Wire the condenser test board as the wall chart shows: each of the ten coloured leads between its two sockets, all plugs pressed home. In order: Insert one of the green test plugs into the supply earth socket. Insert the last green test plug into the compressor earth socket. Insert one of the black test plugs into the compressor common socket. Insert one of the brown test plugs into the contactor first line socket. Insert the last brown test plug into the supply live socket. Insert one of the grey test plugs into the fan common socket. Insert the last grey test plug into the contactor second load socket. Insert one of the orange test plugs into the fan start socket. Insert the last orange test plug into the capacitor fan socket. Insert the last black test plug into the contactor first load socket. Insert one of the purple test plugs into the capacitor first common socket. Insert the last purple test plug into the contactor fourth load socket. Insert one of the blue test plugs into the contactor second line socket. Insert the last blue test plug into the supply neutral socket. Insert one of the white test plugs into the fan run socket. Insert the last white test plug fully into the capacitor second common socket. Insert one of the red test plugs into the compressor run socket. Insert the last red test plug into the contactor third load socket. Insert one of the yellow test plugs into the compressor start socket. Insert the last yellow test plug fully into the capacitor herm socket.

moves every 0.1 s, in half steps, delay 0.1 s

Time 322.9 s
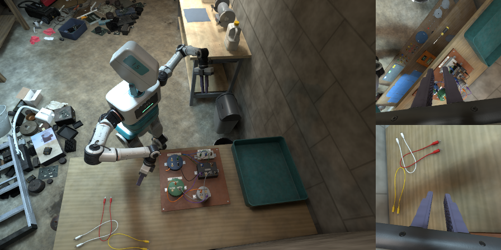C559 R441816328463583457529554580026e394736340 L548775483513582444582459459020e506760574

R425518432474558475500e419556486
R427518432473560477500e424554493
R427518432472558479500e431554498
R427518432471558481500e440552502
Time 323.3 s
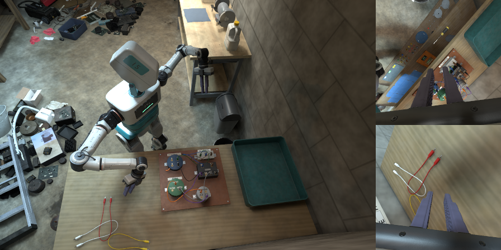C559 R427820314461582459565556551026e380746338 L548775483513582444582459459020e506760574

R427518432471558482500e450548504
R429518433468556484500e463544505
R429518433466556487500e469536506
R431516434466554487500
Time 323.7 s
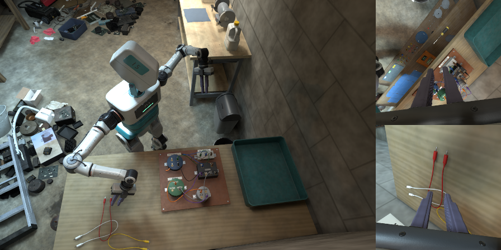C559 R410824299454580460586551504026e368757339 L548775483513582444582459459020e506760575

R431518434465552489500
R432520437465552491500
R434520438462550492500
R436522437461548494500
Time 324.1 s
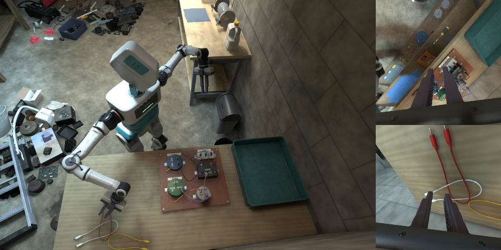C559 R394828285445574462581538455026e365761340 L548775483513582444582459459020e506760574

R438526437460548495500
R439530440460546497500e528520486
R442534443461542498500
R453538453468532499500
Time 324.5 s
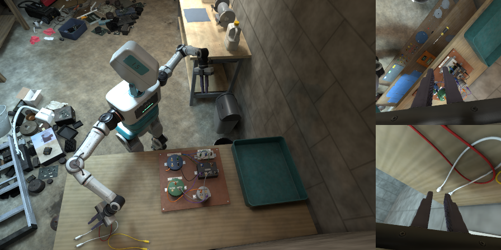C559 R379834271433565465558516420026e369764338 L548775483513582444582459459020e506760574

R468534464476520500500
R487520481487510501500
R499506493
hold
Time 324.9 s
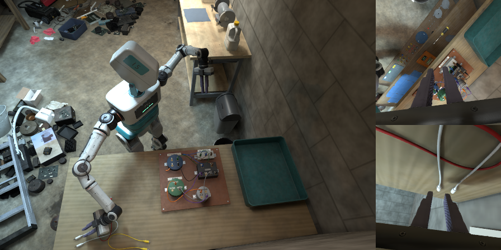C559 R371841263426558467541500409026e376768336 L548775483513582444582459459020e506760574

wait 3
R502500501
hold
R503500499
hold
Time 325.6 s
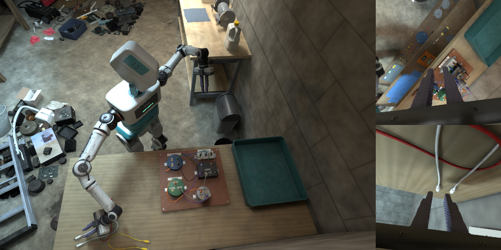C559 R371841263426559466542500409026e376768336 L548775483513582444582459459020e506760574

hold
hold
R485506495500498500500
R468512488500496500500
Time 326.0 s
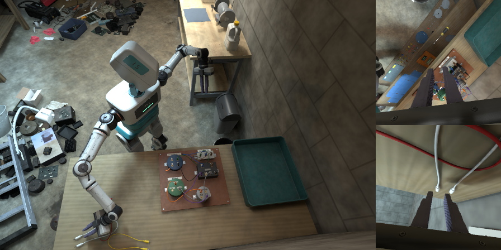C559 R372841263427559466542500409026e376768336 L548775483513582444582459459020e506760574

R455520482500494500500
R452528481501492498500
R461530485
R474528489500496500500
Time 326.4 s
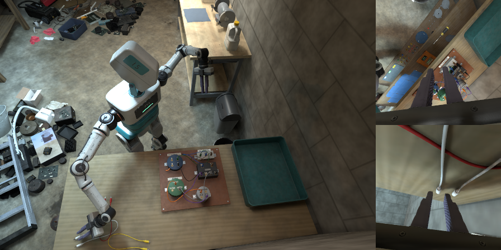C559 R362846259428559463546500411026e372770337 L548775483513582444582459459020e506760574

R489522495
R496514498
R500506500
R500504500
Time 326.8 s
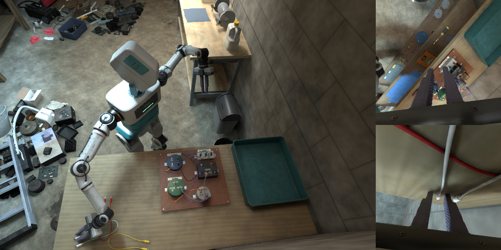C559 R359850258429559462547500412026e372771337 L548775483513582444582459459020e506760574

hold
hold
R500504500500500500474
hold
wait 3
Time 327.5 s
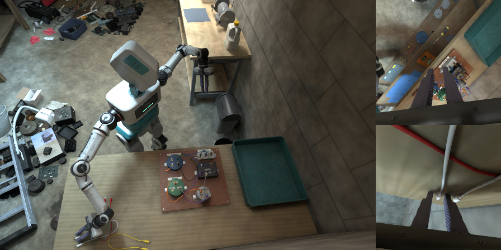C559 R359850258429559462547500412017e372771337 L548775483513582444582459459020e506760574

hold
R498490499501498498500
R500464500502498496500
R503434503506494492500
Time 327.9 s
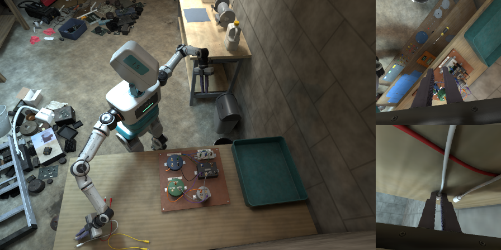C559 R359849258429559461548500412011e371771338 L548775483513582444582459459020e506760575

R508412508512486483500
R509404510513480480500
R510402511512476479500
R512402512507472479500
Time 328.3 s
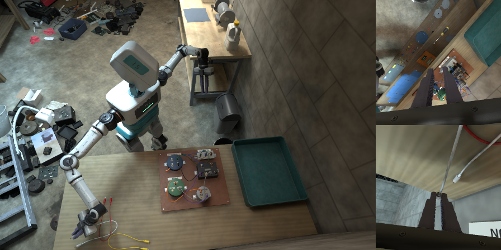C559 R361831259441570460557500417011e356767344 L548775483513582444582459459020e506760574

R514400513503470479500
R514398513500470480500
R514398513497468483500
R516400514491468485500
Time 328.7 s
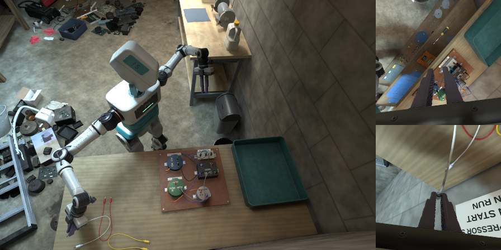C559 R364806263466579449575490435011e342772355 L548775483513582444582459459020e506760574

R516398514486468487500
R516398514482468492500e486520518
R516400514478470495500e489520515
R517402512477472497500e493518510
